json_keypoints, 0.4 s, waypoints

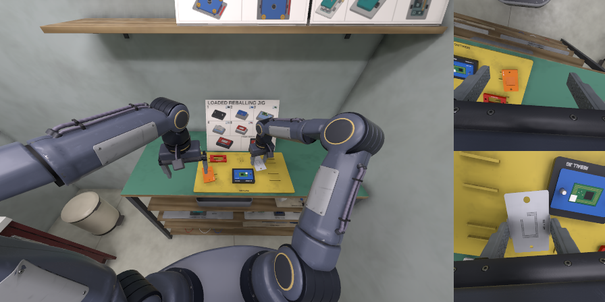R 526 -254 77, 0 0 -100, -11 99 0, 57. L 371 71 266, 0 0 -100, 0 100 0, 110. Base. Camera 52 -13 684, 68 -11 -72, -15 -99 0
{"right": {"points": [525.6, -253.3, 196.8, 530.1, -291.7, 76.9, 521.9, -215.3, 76.7]}, "left": {"points": [370.8, 71.1, 386.0, 370.5, 136.2, 266.1, 370.5, 6.2, 266.0]}, "base": [0.0, 0.0, 0.000]}

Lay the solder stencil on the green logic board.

{"right": {"points": [510.4, -219.0, 196.5, 533.3, -244.2, 76.6, 488.3, -193.9, 76.5]}, "left": {"points": [370.7, 71.3, 386.0, 370.5, 136.3, 266.1, 370.5, 6.3, 266.0]}, "base": [0.1, 0.0, 0.000]}
